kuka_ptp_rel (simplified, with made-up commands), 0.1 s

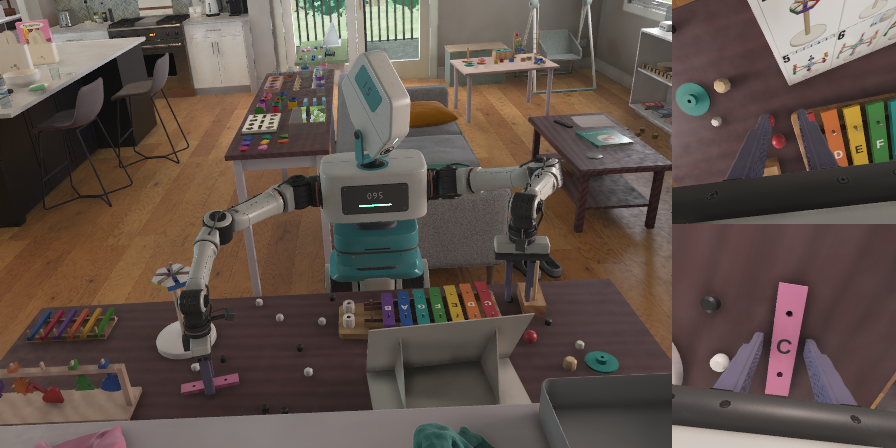R joints 91 49 -106 50 -80 78 -103, 564 -479 755, 0 0 -100, 97 22 0, 55. L joints 117 55 -107 86 105 -96 21, 495 350 934, 0 0 -100, -16 -99 0, 37. Torso joints 248. Base. Camera 1806 -52 1830, -89 -4 -45, -1 100 -7

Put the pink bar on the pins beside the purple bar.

R: GRIP(15.4)
